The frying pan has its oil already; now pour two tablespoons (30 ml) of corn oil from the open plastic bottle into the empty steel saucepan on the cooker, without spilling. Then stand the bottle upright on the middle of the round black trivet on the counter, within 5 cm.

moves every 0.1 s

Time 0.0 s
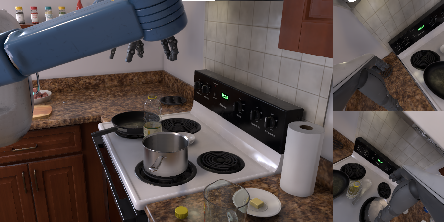C520 R484550539500600500594500535136t521485675i530648677m506649678r482650673l460647646e492505421 L445570669499600500407499465136t521515675i530352677m506351678r482350673l460353646e326573665

R499499498 L499499498
L500500497
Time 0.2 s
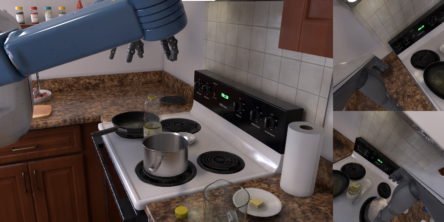C520 R484550539500600500594500535136t521485675i530648677m506649678r482650673l460647646e492505421 L445570669499600500407499465136t521515675i530352677m506351678r482350673l460353646e326573665

L503504493498502499500e504503499
L509511485495505499500e504505499
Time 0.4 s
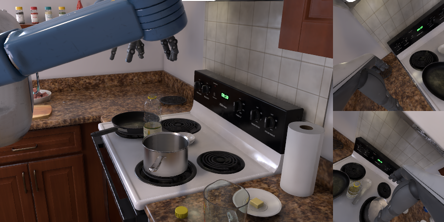C520 R484550539500600500594500535136t521485675i530648677m506649678r482650673l460647646e492505421 L446572667500600498406499467136t521515675i530352677m506351678r482350673l460353646e326574665

L516519476492508498500e505507498
L522526467489510497500e506510497
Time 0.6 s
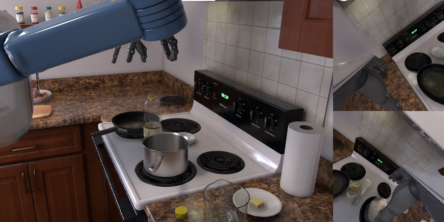C520 R484550539500600500594500535136t521485675i530648677m506649678r482650673l460647646e492505421 L450577662500600491404498473136t521515675i530352677m506351678r482350673l460353646e327575665

L525531458485511496500e505513496
L526535450481511495500e504516495
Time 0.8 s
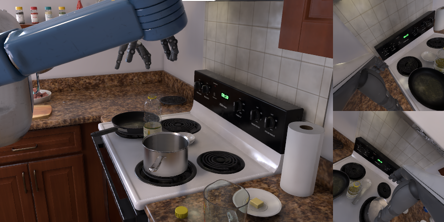C520 R484550539500600500594500535136t521485675i530648677m506649678r482650673l460647646e492504421 L456584652501598480402497482136t521515675i530352677m506351678r482350673l460353646e328577664

L526536444478510493500e503518494
L525535441475509493500e502519493
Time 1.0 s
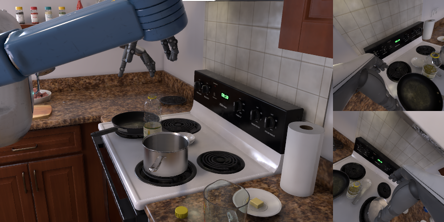C520 R484550539500600500594500535136t521485675i530648677m506649678r482650673l460647646e492505421 L462592639503593464401499490136t521516675i530351677m506351678r482350673l460353646e329580663

L523532441473507493500e502520492
L521528444471503493500e501520492
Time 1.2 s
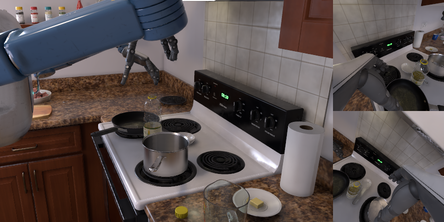C520 R484550539500600500594500535136t521485675i530648677m506649678r482650673l460647646e492504421 L466598626504584446400501495136t521516675i530351677m506351678r482350673l460353646e329583662

L519525448471500494500e500522491
L517523456472497495500e500520491
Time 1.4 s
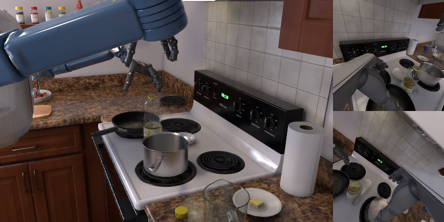C520 R484550539500600500594500535136t521485675i530648677m506649678r482650673l460647646e492505421 L471602615506571430400503495136t521516675i530351677m506351678r482350673l460353646e329587661

L516520464474495496500e499517492
L514518472476494498500e499516492
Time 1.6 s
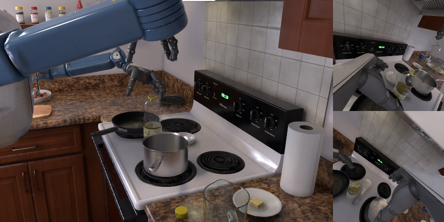C520 R484550539500600500594500535136t521485675i530648677m506649678r482650673l460647646e492505421 L474606607509557419400504491136t521516675i530351677m506351678r482350673l460353646e329590659

L512516478480493499500e500515492
L509514484484493500500e499512494
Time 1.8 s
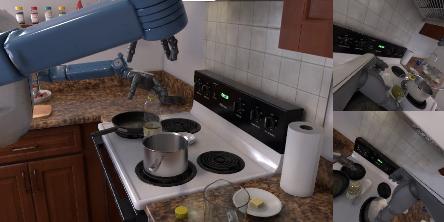C520 R484550539500600500594500535136t521485675i530648677m506649678r482650673l460647646e492504421 L477609603513546412401502486136t521516675i530351677m506351678r482350673l460353646e329593658

L506511489488494500500e500510495
L504507494493495500500e501507496
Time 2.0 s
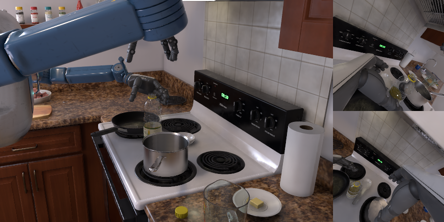C520 R484550539500600500594500535136t521485675i530648677m506649678r482650673l460647646e492505421 L479611601516539409402501483136t521516675i530351677m506351678r482350673l460353646e328595657

L501503497497497500500e502504498
L500500498499499500500
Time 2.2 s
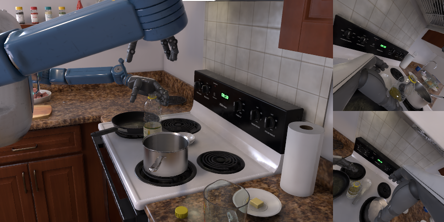C520 R484550539500600500594500535136t521485675i530648677m506649678r482650673l460647646e492504421 L479611601518537409402500481136t521516675i530351677m506351678r482350673l460353646e328595656

hold
hold
L499498499
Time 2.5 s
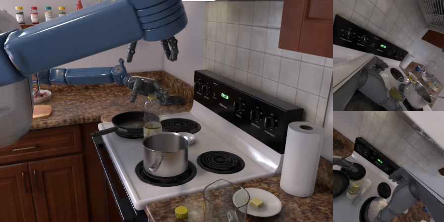C520 R484550539500600500594500535136t521485675i530648677m506649678r482650673l460647646e492505421 L479611601518537409402500481136t521516675i530351677m506351678r482350673l460353646e328596656

hold
hold
L498497497
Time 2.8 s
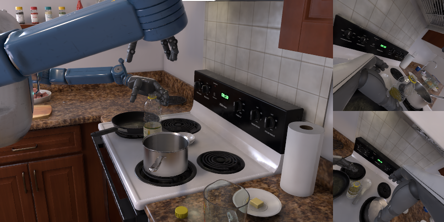C520 R484550539500600500594500535136t521485675i530648677m506649678r482650673l460647646e492505421 L479611601518537409402500481136t521516675i530351677m506351678r482350673l460353646e328595656

hold
hold
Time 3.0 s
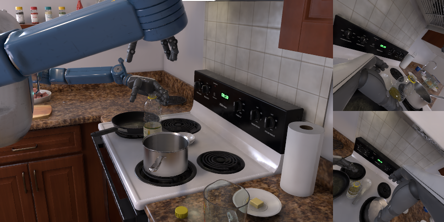C520 R484550539500600500594500535136t521485675i530648677m506649678r482650673l460647646e492505421 L479611601518537409402500481136t521516675i530351677m506351678r482350673l460353646e328595657

hold
R502500491 L501501491499500500500t500498501i500502501m500503500r500503500l500502501
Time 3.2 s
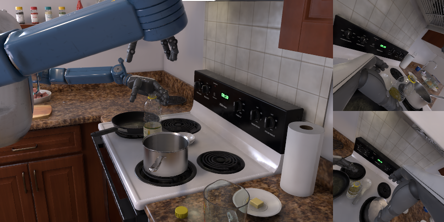C520 R484550539500600500594500535136t521485675i530648677m506649678r482650673l460647646e492505421 L479611600518537409402500481136t521516675i530351677m506351678r482350673l460353646e328595657

R506502482 L504505482498500500500t500494501i500506501m500506500r500506500l500504502
R511505471 L506509471497500500500t500492501m500509500r500509500l500506503
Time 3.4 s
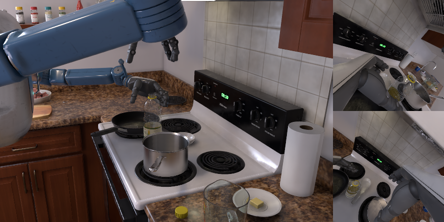C520 R485550536500600500594500535136t521485675i530648677m506649678r482650673l460647646e492506418 L479612597518536408402500481136t522512676i530357679m506354678r482354673l460356647e329597656

R514506463 L508511464497500499500t500493501i500503500m500505500r500505500l500506503
R516507455e493514453 L508514459497500499500t500494500i500502498m500505500r500505500
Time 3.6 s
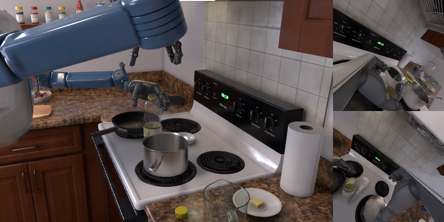C520 R488552529500600500594500535136t521485675i530648677m506649678r482650673l460647646e491509409 L481615590517534407402500481124t522507677i529364680m506359678r482359673l460359649e331601654

R518508451e489515448 L508514459t500494500i500501498m500506500r500506500l500503502
R519509450e486517446 L508513459498500499500t500492500i500502498m500509500r500509500l500504502
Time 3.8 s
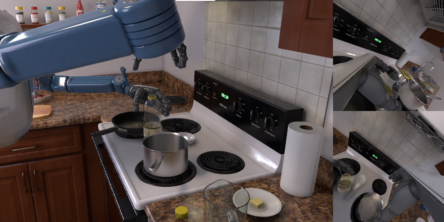C520 R492554518500600500593500535136t521485675i530648677m506649678r482650673l460647646e488511398 L483618581517532407402500482118t522503677i529365679m506362678r482362673l460361650e334604651

R519509450 L507511461t500491500i500504499m500510500r500510500l501505502
R519509450500500500500 L505510466t500490500i500507499m500511500r500510500l501506503
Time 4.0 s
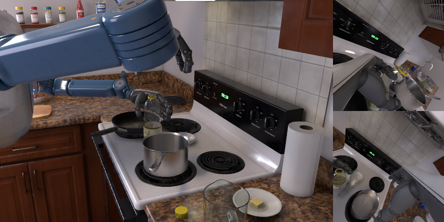C520 R496556508500600500593500536136t521485675i530648677m506649678r482650673l460647646e485515386 L485620573517531406402500482108t522497677i529367678m506369678r482369673l460365652e337608649

R519509450 L504508473500499500500t500496500i500509500m500505500r500505500l500506503
R519508451 L503506480t500497500i500504500m500504500r500503500l500506502e511502498
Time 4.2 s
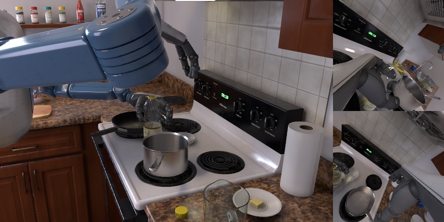C520 R501558497500600501593500536136t521485675i530648677m506649678r482650673l460647646e480520375 L486623567518531406402500482097t522492677i529373678m506375678r482374673l461369653e339609648

R518508452 L502503485t500501500i500501500m500501500r500502500l500503501e510500499
R516507458 L501501492t500494500i500502500m500502500l500501501e507501499
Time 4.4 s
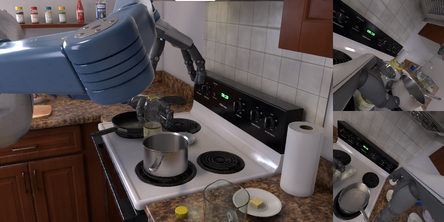C520 R505560487500600500593500536136t521484675i530648677m506649678r482650673l460647646e473523365 L487623564518530406402500481096t522492677i529374678m506376678r482375673l461372654e340609648

R513506465 Lt499500500i500501500m500501500e504502499
R509504475 Lt500498500i500502500m500501500r500502500l500502501
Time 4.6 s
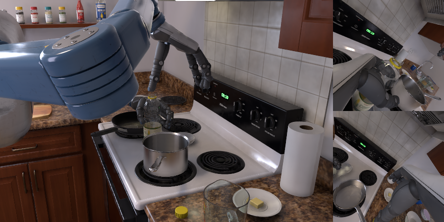C520 R508562479500600501593500536136t521484675i530648677m506649678r482650673l460647646e468526358 L487624563518531406402500481092t522490677i529375678m506377678r482376673l461373655e341609648

R506502484 Lt500501500m500499500r499500500l500499500
R502500492 Lr500499500l500499500
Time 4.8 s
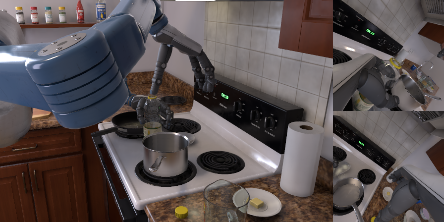C520 R510562475500600501593500536136t521484675i530648677m506649678r482650673l460647646e466528355 L487624563518531407402500481093t522490677i529376678m506377678r482377673l461373655e341609648

Lr500499500
hold
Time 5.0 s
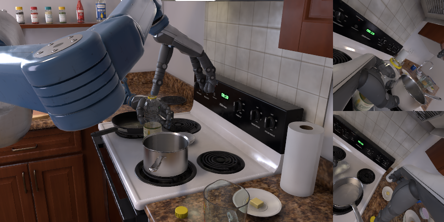C520 R510563474500600500593500536136t521484675i530648677m506649678r482650673l460647646e465528354 L487624563518531407402500481093t522490677i529376678m506376678r482376673l461373655e341609648

hold
hold
